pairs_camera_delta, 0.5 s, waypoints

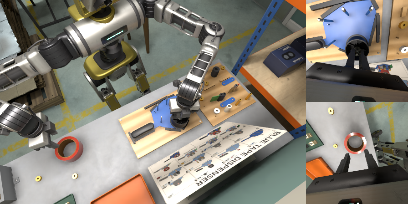R -371 140 679, 3 46 89, -36 -82 44, 44. L 121 57 786, 1 47 89, 99 -9 4, 13. Base. Camera 1659, -3 -46 -89

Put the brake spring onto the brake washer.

R: position x=+1 y=+0 z=+1 rotation rx=-0.2 ry=+0.0 rz=-0.5 | L: position x=+0 y=+6 z=+11 rotation rx=+0.1 ry=-0.1 rz=-0.4 grip=-4 | base forward=+0 left=+0 turn_left=+0.0
